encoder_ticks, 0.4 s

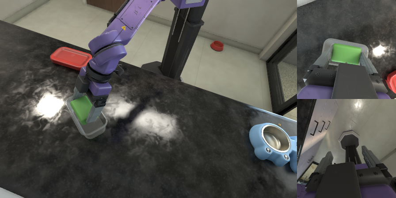R joints 135 18 82 101 98 108 -136, 359 17 1152, 0 0 -100, 0 -100 0, 94. L joints 107 18 -30 38 54 -54 -17, 708 543 936, 46 10 -88, 19 -98 -1, 88. Torso joints 732. Camera 705 856 1404, -35 -47 -81, -89 44 13
3584,2254,2977,3196,3166,3281,506,94,3267,2250,1704,2484,2662,1434,1854,88,732

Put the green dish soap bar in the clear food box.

3584,2255,2978,3197,3166,3281,506,94,3205,2259,1727,2465,2669,1489,1822,77,732
